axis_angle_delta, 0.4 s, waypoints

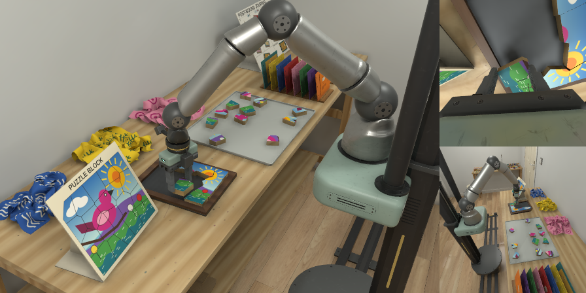R 489 338 854, -1 0 -100, -23 -97 0, 57. Base. Camera -132 1209 1651, 41 -74 -53, -87 -49 1

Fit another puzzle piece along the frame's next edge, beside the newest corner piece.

position: -0.1 -0.2 -0.5; rotation: 0.09 -0.03 1.00 0.1; gripper: 5.4
